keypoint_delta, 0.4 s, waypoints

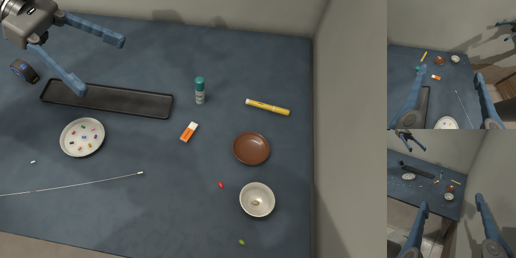R 109 387 -87, 1 42 91, 93 -35 15, 124. L -188 422 389, 82 45 -34, -34 -8 -94, 124. Camera 707, -3 87 50, 100 3 0

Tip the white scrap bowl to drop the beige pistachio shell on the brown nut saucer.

R500500500 L548517480503510533481506451
